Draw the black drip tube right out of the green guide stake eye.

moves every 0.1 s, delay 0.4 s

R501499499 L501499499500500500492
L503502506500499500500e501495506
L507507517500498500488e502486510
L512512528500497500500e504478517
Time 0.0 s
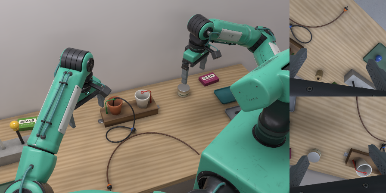C545 R550692476501600500433501426110e624677516 L456681413500600499433500426110e436666331

L516516537500496500492e507472526
L517519543501495500500e508480532
L518520545501494500492e509494540
L518521544501494500500
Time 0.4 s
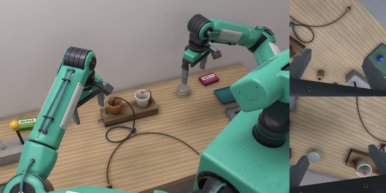C545 R550692476501600500433501426110e624677516 L459685420500600499435500424094e437660335

L518522544501494500492
L518523544501494501500
L518523544501495501492
L518523544501495500500
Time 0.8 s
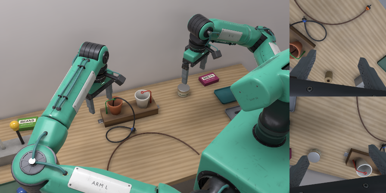C545 R550692477501600500433501426110e625677516 L466693438501600499441500419078e440656351

L517525543501494500492e521509542
L516527541501494500500
L516528539501495500492
L513528532501496500500
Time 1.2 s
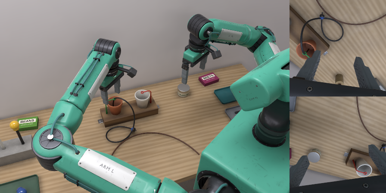C545 R550692477501600500433501426110e625677516 L473703458500600499448499415062e447660369

L509526522501496500500
L505519511501497500500
L502508503
hold
